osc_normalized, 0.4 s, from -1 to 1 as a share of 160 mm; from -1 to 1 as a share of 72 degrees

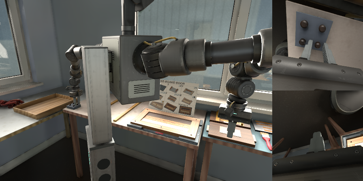R 381 -345 212, 0 0 -100, -59 81 0, 0. L -205 711 36, 0 0 -100, 74 67 0, 30. Base. Camera -207 -756 593, 35 89 -30, 93 -36 0

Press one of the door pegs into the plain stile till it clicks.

[0.000, 0.000, 0.000, 0.000, 0.000, 0.000, 1.00, 0.000, 0.000, 0.000, 0.000, 0.000, 0.000, 0.97, 0.000, 0.000, 0.000]
